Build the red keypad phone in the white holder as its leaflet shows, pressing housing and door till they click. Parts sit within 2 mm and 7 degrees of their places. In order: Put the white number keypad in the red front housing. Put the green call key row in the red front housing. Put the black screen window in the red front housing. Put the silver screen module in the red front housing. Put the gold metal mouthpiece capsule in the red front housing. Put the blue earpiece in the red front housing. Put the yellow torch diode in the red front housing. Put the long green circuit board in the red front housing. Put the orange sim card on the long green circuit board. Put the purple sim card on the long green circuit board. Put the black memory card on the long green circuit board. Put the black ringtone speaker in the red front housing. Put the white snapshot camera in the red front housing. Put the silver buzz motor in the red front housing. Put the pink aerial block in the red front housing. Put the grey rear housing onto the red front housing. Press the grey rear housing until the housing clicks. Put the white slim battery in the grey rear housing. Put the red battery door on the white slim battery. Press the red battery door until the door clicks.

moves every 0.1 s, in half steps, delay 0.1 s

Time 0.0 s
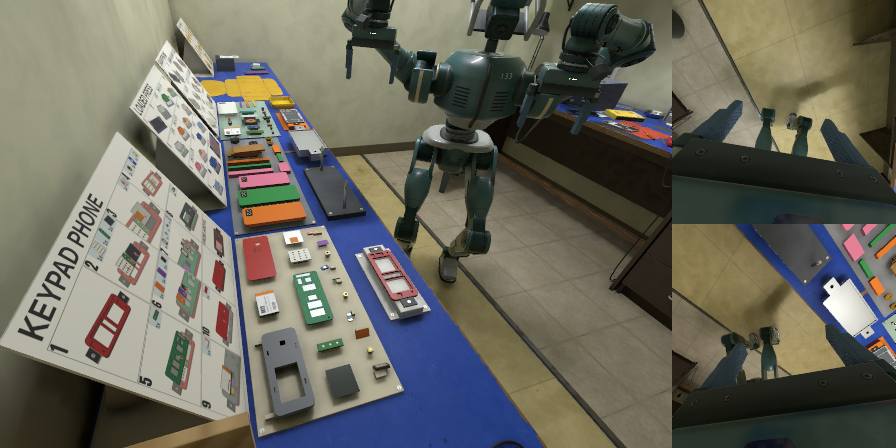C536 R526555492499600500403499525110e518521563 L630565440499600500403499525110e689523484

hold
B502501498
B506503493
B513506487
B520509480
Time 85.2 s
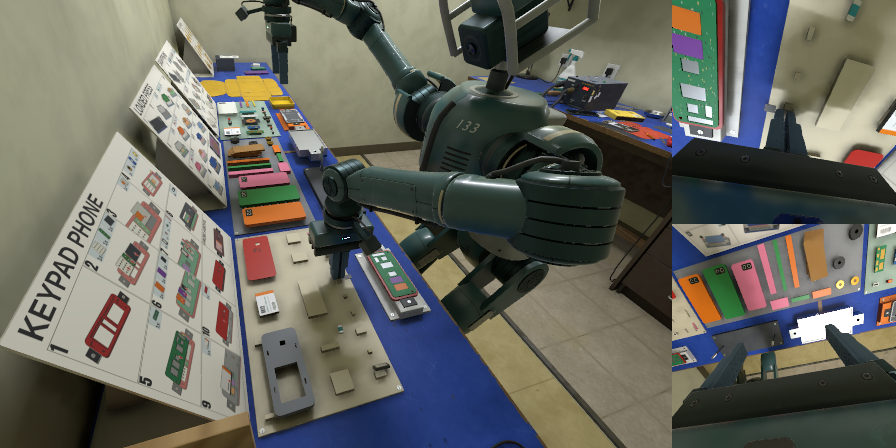C536 R464555484500600501469499595110e521522530 L508621367499600502406500466003e558544315

hold
L500490500
L500482500500502500500
L503484500500516500500
L507492500500534500514
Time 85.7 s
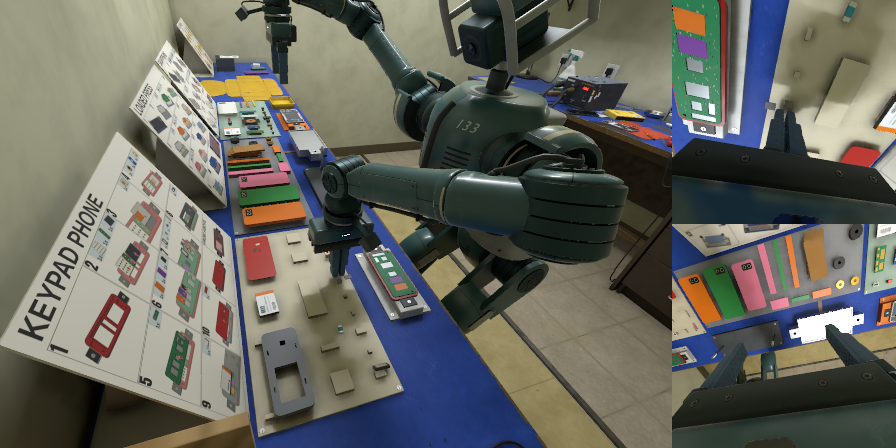C536 R464555484500600501469499595110e521522530 L508619367499600502406500467003e558544315

L510498500500550500500
L513500501500562500500e505502497
L514500502500566500500
L514500502500566500500
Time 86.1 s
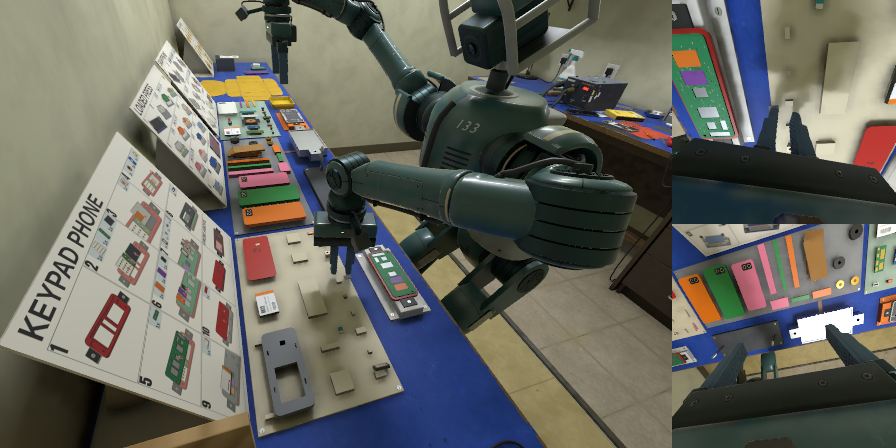C536 R464555484500600501469499595110e521522530 L510618367500600502400500501017e560544314

L514500502500568500500
L514500502500568500500
L514504502500566500500e503502498
L512506504500568500500
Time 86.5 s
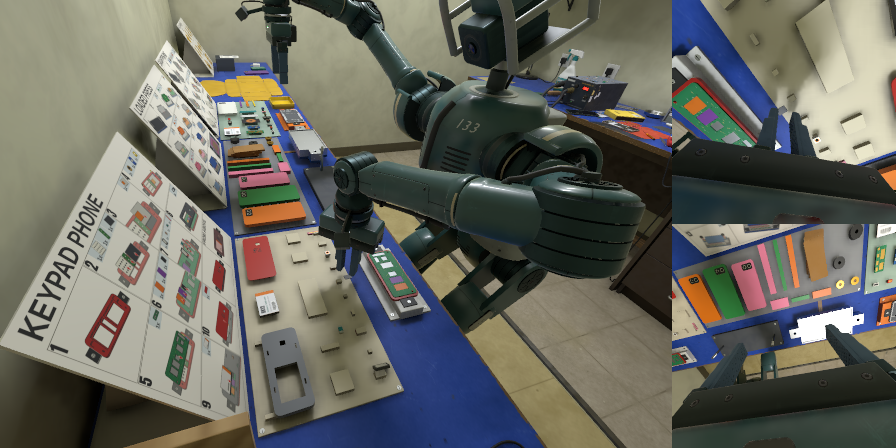C536 R464555484500600501469499595110e521522530 L513618367500600502413499550017e561546312

L511506502500568500500
L513506501499564498500
L511504502500554500500
L508502501500542500500
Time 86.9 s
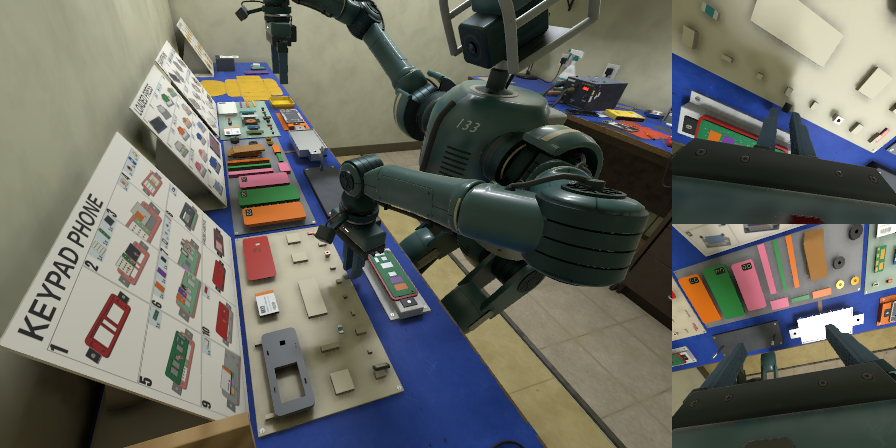C536 R464555484500600501469499595110e521521530 L515619368500600501443499582017e562547311

L506502501500524500500
hold
hold
hold
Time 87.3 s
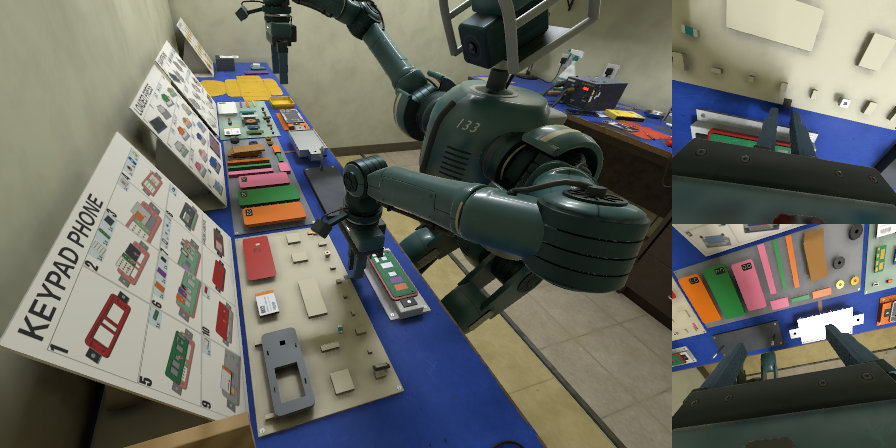C536 R464555484500600501469499595110e521521530 L517619368500600501466499594017e562548311

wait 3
L498506501
L498512501
L500514500500498500500
L500512500
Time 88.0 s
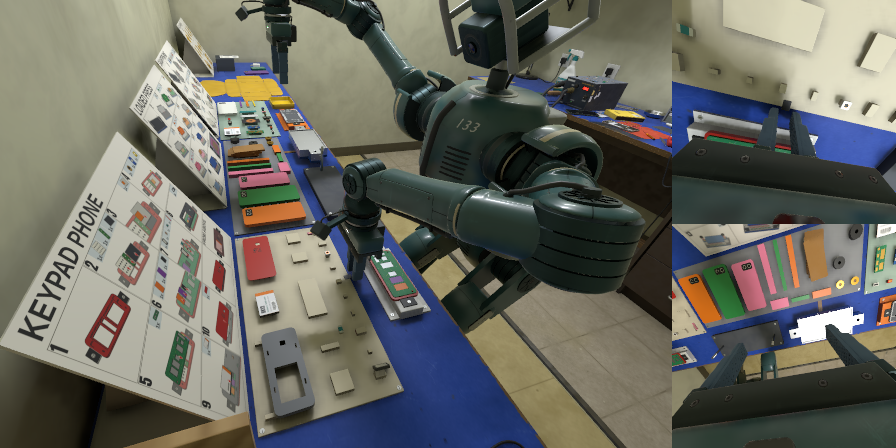C536 R464555484500600501469499595110e521521530 L516621368500600501466499594017e562549311

L500508500
hold
hold
L497500500
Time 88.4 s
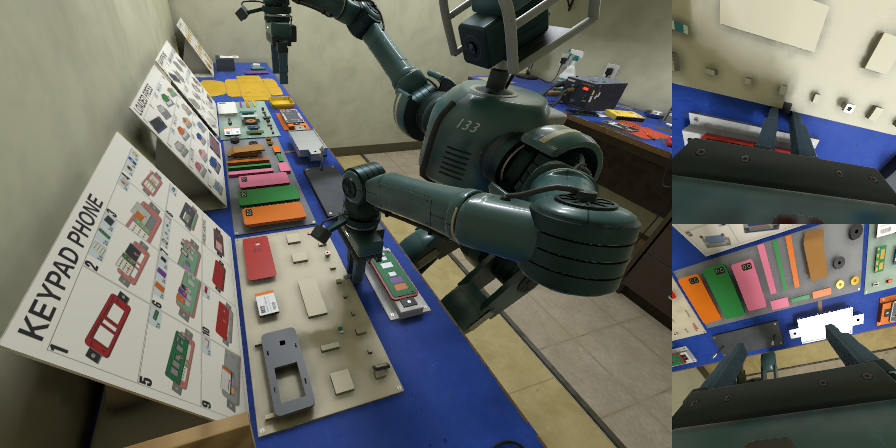C536 R464555484500600501469499595110e521521530 L517622368500600501465499594017e561550311

hold
hold
L500500500500500500497
hold
